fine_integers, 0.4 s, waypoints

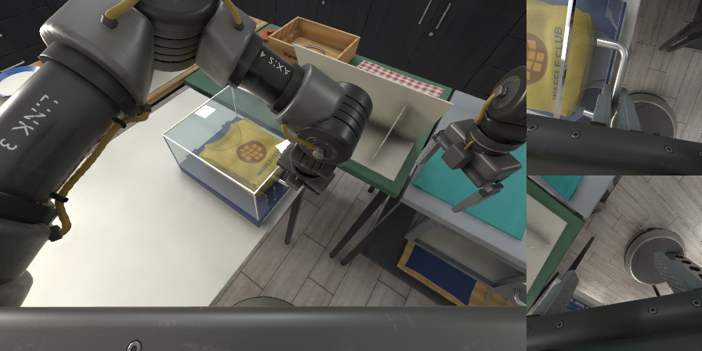R 387 -364 200, 0 0 -100, -97 -25 0, 108. L 444 -85 120, 32 2 -95, -59 -78 -22, 10. Base. Head 0 56. Camera 122 -1 619, 56 0 -83, 0 -100 0
38698,-36397,20037,-24810,19228,64,10768,44432,-8522,11959,-28073,9841,-4562,984,0,0,0,-18,9775

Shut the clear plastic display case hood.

38642,-36346,20096,-24809,19227,44,10768,44164,-8439,11864,-28086,9984,-4444,698,12,0,1,-43,9762
